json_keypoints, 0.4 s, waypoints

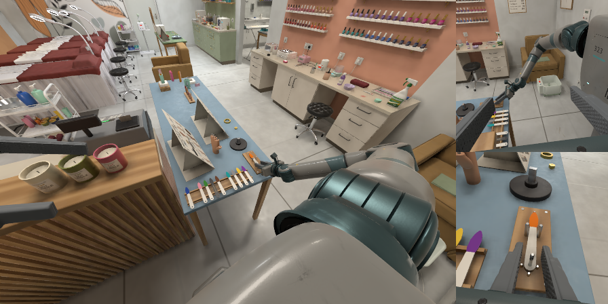R 487 -576 37, 77 -17 -61, -22 -98 0, 31. L 399 76 576, -31 -88 -35, -95 29 10, 128. Base. Camera 118 -50 781, 55 -42 -72, -60 -80 0
{"right": {"points": [394.4, -555.3, 110.1, 492.7, -551.1, 36.7, 481.4, -601.2, 36.6]}, "left": {"points": [435.5, 181.8, 617.8, 328.2, 97.2, 582.9, 469.1, 54.1, 568.4]}, "base": [0.0, 0.0, 0.000]}

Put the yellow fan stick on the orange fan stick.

{"right": {"points": [394.7, -555.1, 107.5, 492.3, -553.8, 34.1, 482.3, -598.0, 34.1]}, "left": {"points": [435.5, 182.0, 617.6, 328.2, 97.3, 582.8, 469.1, 54.2, 568.5]}}
